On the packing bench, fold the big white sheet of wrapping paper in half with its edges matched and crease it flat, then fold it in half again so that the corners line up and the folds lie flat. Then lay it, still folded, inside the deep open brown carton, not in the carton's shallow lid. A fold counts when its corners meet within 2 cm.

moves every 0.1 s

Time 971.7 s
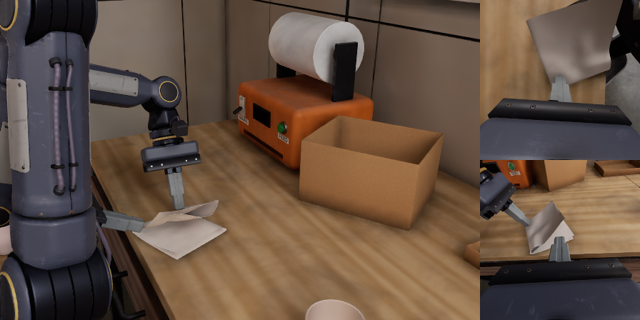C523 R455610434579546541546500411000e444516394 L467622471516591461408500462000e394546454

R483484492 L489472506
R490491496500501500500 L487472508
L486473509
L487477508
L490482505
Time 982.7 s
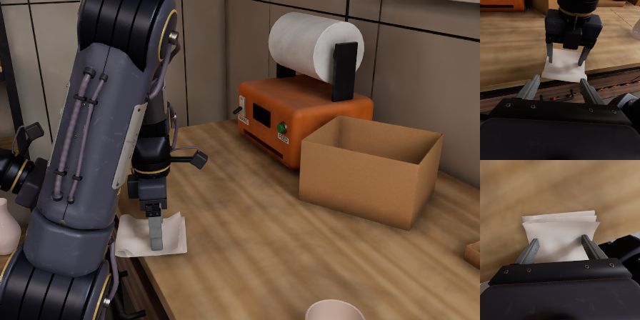C523 R459627451500600500514500401086e468520390 L432611451584553514517500401080e337518433

R493502499500489500500 L501503488500491500500e521492476
R495502499500492500500 L501502492500493500500e522492469
R496502498500494500500 L502500493500495500500e522493464
R496502498500494500500 L501501493500495500500e521495462
R495502499500493500500 L501500492500495500500e522496458
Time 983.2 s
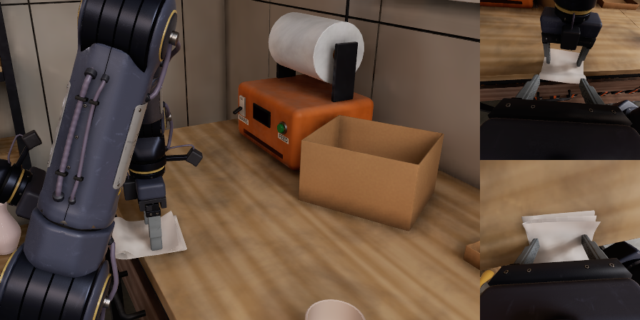C523 R457627451500600500529500404086e468520390 L433613446581554525530500405080e347514418

R494502499500492501500 L501500491500494500500e525500447
R494502499500491501500 L502500489501493500500e527504436
R495502498500491500500 L502501488501492500500e524511433
R495502498500492500500 L502501489501492500500e519516434
R495502499500495500500 L501500491501493499500e512517446
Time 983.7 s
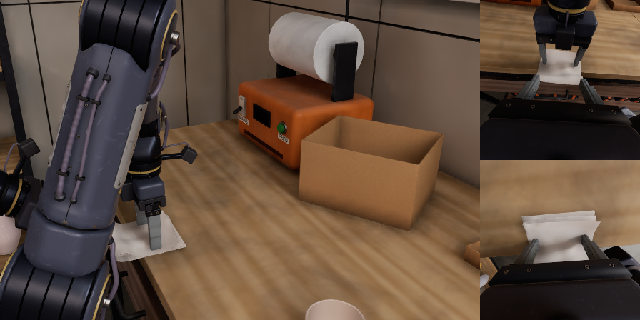C523 R455627451500600500543500410086e468520391 L434613441577554536542500409080e359518388

R497502499 Le505510470
R498502499500499500500
hold
hold
hold
L508505503497503506500e505495517
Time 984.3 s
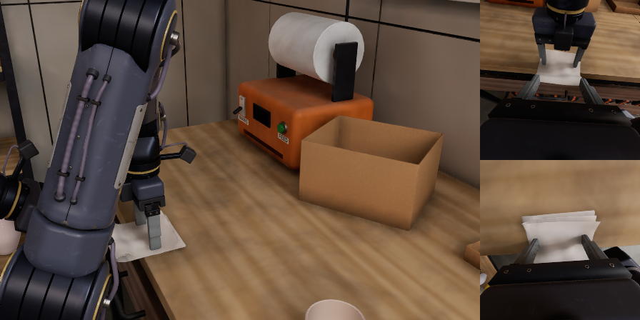C523 R455627451500600500544500410086e468520391 L434613441576553537544500410080e361520380

L517511507495506512500e510491535
L519515510494506513500e513491545
L515516508496505511500e514494542
L508516504498503506500e517500523
L502516501e521506503
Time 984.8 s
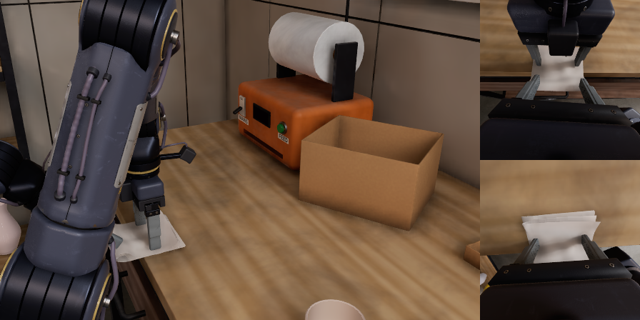C523 R454627451500600500544500410086e468520391 L442620444568568527536501407080e368518397

L498515498e521509492
L497513498500500499500
L497513499
L498513500500500499500e519508497
L499513500500500499500e518508501
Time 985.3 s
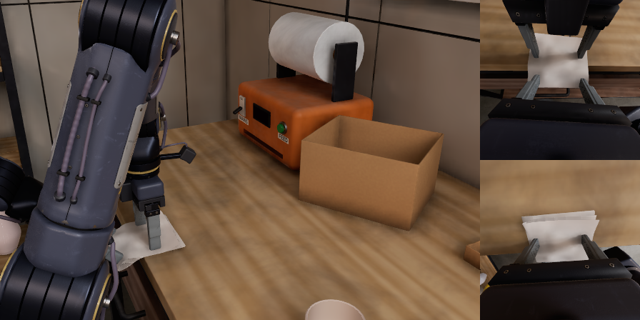C523 R454627451500600500544500410086e468520391 L441628444569568527536500407080e379522393

L501512501e518508502
L503512501500500499500e519509503
L504512502e519510504
L505512502501500499500e519511503
L505510503501500499500e518511501
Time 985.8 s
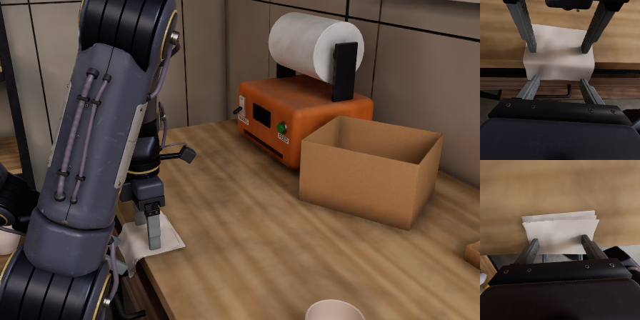C523 R454627451500600500544500410086e468520391 L443635445570566527536500407080e388527395

L503506501
L501502500
hold
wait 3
L500499501
hold
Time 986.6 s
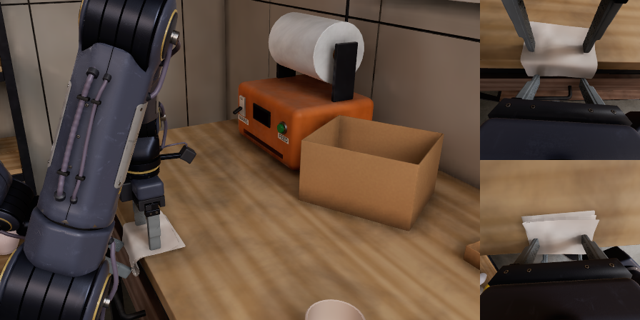C523 R454627451500600500544500410086e468520391 L444636445570566527536500407080e391529394

hold
hold
L496493498
L492487496499500501500
L490483495499501502500e471484501
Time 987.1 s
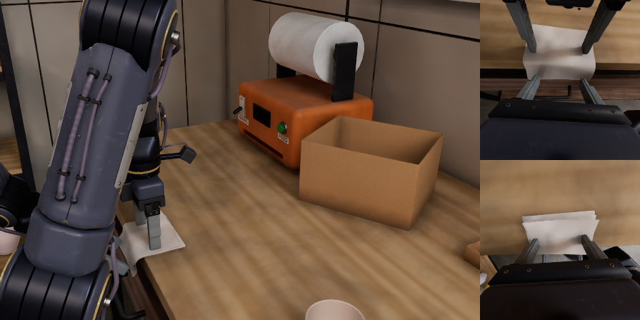C523 R454627451500600500544500410086e468520391 L443634445570566527536500407080e387526395

L491481496499502502500e469485499
L494478497e465484504
L496476498500502501500e460483512
L493474501500504500500e455483521
L489472505500507499500
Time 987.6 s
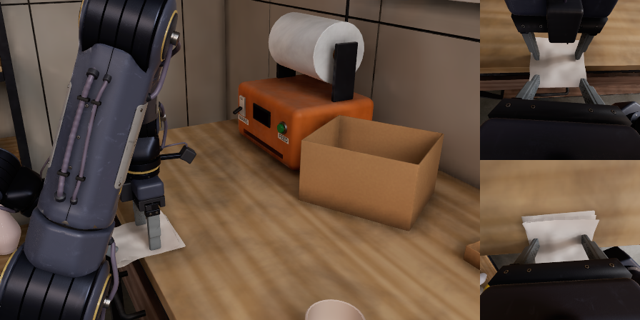C523 R454627451500600500544500410086e468520391 L439622444569568523532500405080e367517399

L483475509500511498500
R500502500 L481477514501514497500
R502502501 L483482519501515496500
R504502502 L488487522500516496500
R506502502 L492492523500518497500
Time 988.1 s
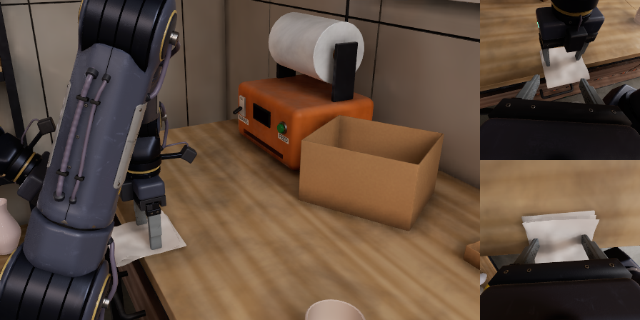C523 R455627451500600500544500410086e468520391 L431612452577564506509500400080e343515421

R507501502 L493494524500519497500
R505498501 L493495524500518497500
R502493500 L493495526500518497500
R500488499 L494496526500519497500
R498485499 L495497526499519497500
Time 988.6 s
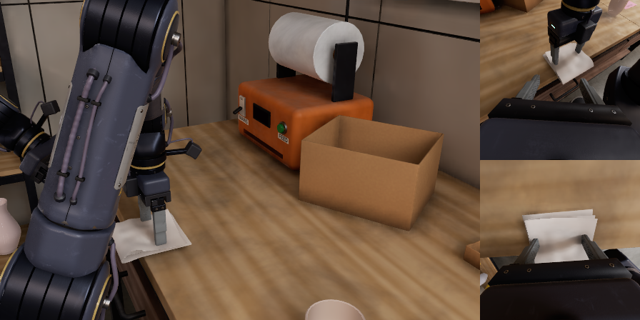C523 R457624452500600500544500410086e468520390 L428609465578559480476500403080e352517432

R497483498 L496498525499519497500
R496480497 L497499526499519498500
R495478497 L498500526499518498500
R494478497 L499500525499518497500
R494480497 L499501525499518497500
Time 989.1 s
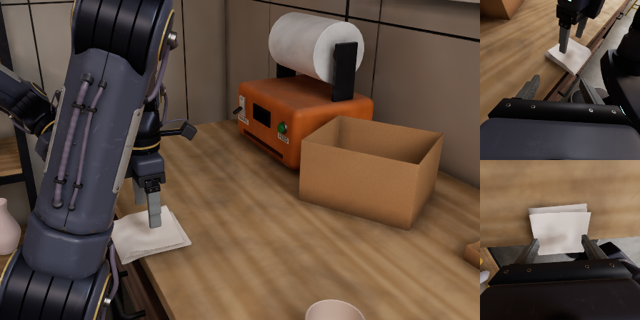C523 R455614451500600500544500410086e468519383 L427609479569556454445500416080e364526449

R496483498 L499501524499517498500
R497489498 L499501520499514498500
L499501513499510498500
R499499499 L499500506499505499500
hold
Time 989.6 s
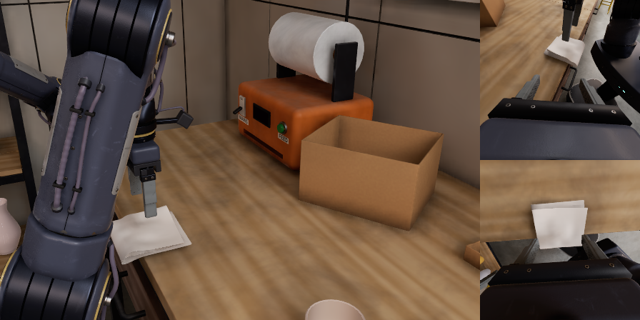C523 R454610451500600500544500410086e468518380 L426609488559553439428500430080e370536461

hold
hold
hold
R501510500
R503521501
R504527501
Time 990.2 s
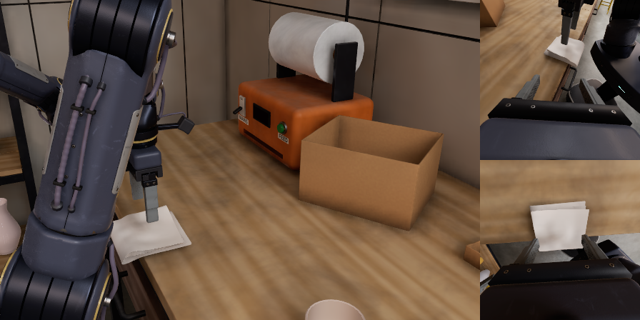C523 R455614451500600500544500410086e468519383 L426609488559553439428500430080e370537461

R504526501
R502522500
R501517500
R500515499
R500514499
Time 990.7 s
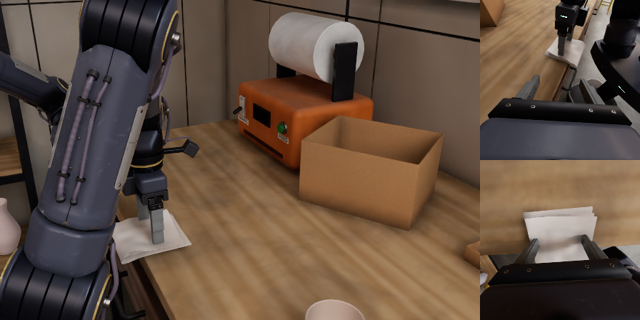C523 R456625452500600500544500410086e468520390 L426609488559553439428500430080e370536461

R500508499
R501502500
R507502503
R513502506e499501506
R517501507
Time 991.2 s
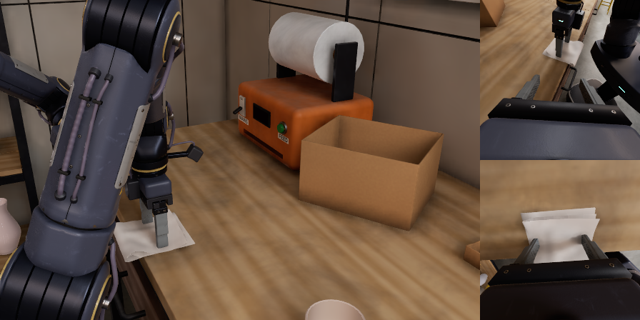C523 R458627453500600500544500410086e468520392 L426609488559553439428500430080e370537461

R517501507
R517502507
R514501506
R509496503
R503491500
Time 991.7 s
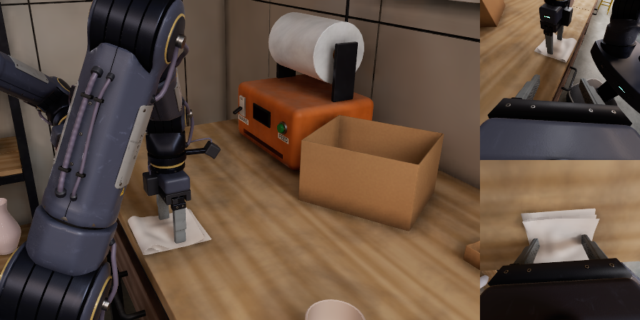C523 R466626456500600500544500410086e469521393 L426609488559553439428500430080e370537461

R500486498
R498484497
R496482493
R494482490
R494484490
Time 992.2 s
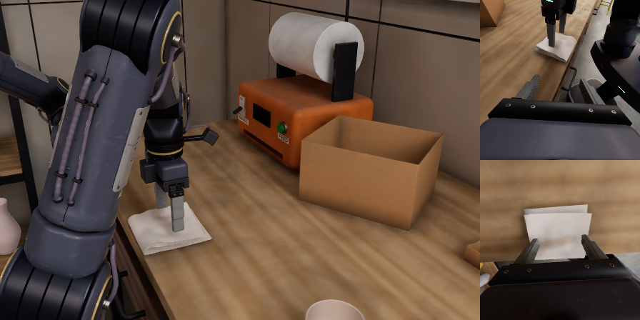C523 R465618454500600500544500410086e469520387 L426609488559553439428500430080e370536461

R495487491
hold
R498497497
R499499499
hold
R499500498500500500460
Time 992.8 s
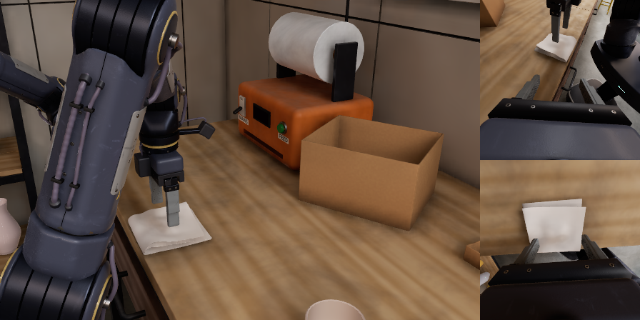C523 R463615452500600500544500410086e468519383 L426609488559553439428500430080e370537461

R494500491500500500460
R490500482500500500460
R487500477
R487500476500500500460
R487501478500500500460
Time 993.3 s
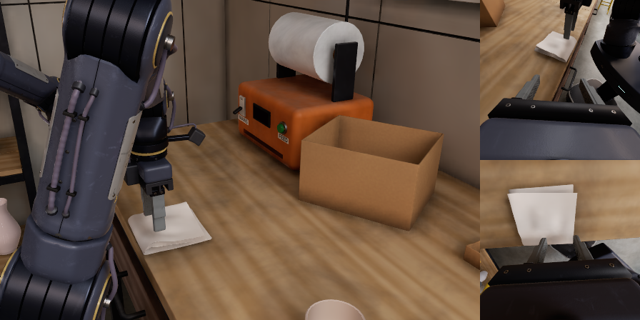C523 R459615444500600500544500410046e468519376 L426609488559553439428500430080e370536461

R488503479500500500460
R491508485500500500462
R496512492
R500514498
R502512500
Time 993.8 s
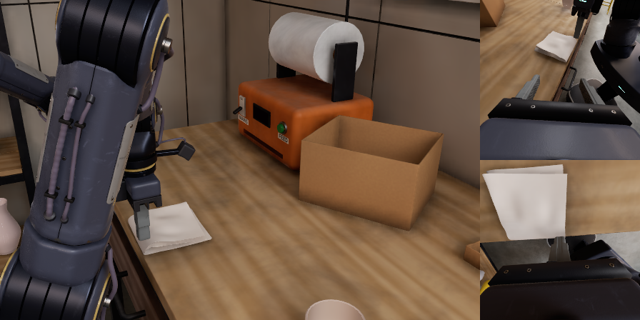C523 R456620438500600500544500410000e468519373 L426609488559553439428500430080e370537461

R503510501
R504509501
R504508502
R503508501
R502507501
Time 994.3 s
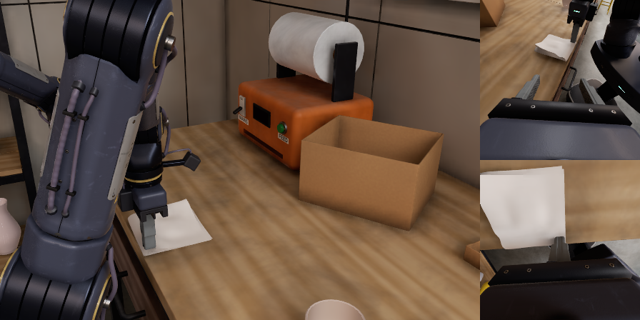C523 R458625439500600500544500410000e468519377 L426609488559553439428500430080e370537461

R500506500
R499504499
R499500499
R500494499
R500487500
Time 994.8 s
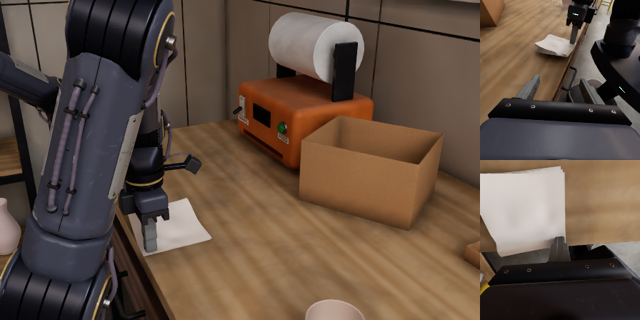C523 R458626439500600500544500410000e468519378 L426609488559553439428500430080e370537461

R501482502
R502480506
R505481511
R507482517
R507485518
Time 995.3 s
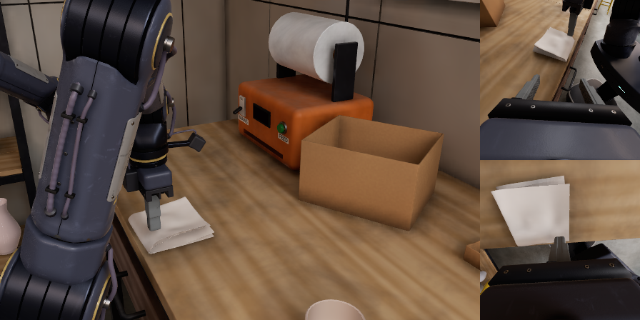C523 R460616444500600500544500410000e468519376 L426609488559553439428500430080e370537461

R506488514
R503493507
R501497502
hold
hold
